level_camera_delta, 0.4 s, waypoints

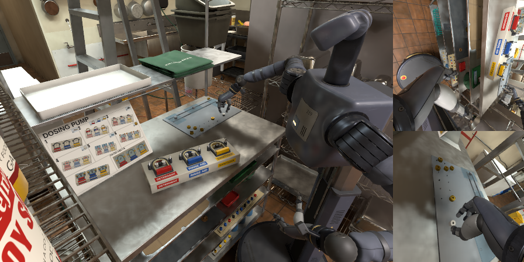R 170 726 1322, 0 100 0, -99 0 -14, 13, tips 15 27 125, 15 67 126, 7 43 74, -10 40 66, -21 39 60. L 310 669 513, 8 5 100, 51 -86 0, 96, tips 15 12 123, 21 -106 124, 4 -106 125, -13 -107 122, -28 -104 102. Base. Camera 771, -1 56 83, 100 1 0

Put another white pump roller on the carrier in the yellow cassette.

R500520501500500499501t500500500i500500500m500500500r500500500l500500500 L500500500 B500500500
